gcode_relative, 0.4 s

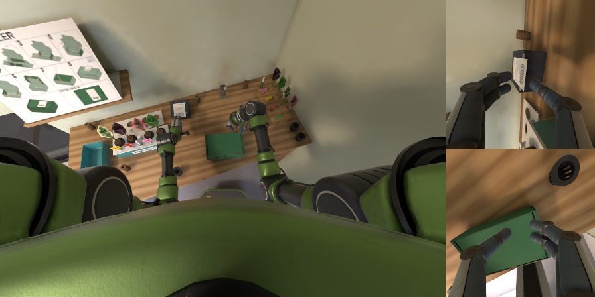R 512 -79 133, 5 -2 -100, -19 -98 1, 30, tips 0 -24 146, 12 23 147, -12 23 147. L 584 274 102, 95 0 -31, -31 -5 -95, 29, tips 0 24 146, 12 -23 146, -12 -23 146. Base. Head 0 69. Camera 89 0 910, 36 0 -93, 0 -100 0

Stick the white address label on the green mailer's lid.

T1 G91 G1 X-1.0 Y0.2 Z0.5 A0.0 B0.0 C0.0 S30.2
T2 G91 G1 X13.2 Y0.9 Z-11.6 A0.0 B0.0 C0.0 S21.2
T2 M100 (thumb) 0.0 -5.2 -0.1
T2 M100 (index) 0.0 4.3 -0.1
T2 M100 (middle) 0.0 5.3 -0.1
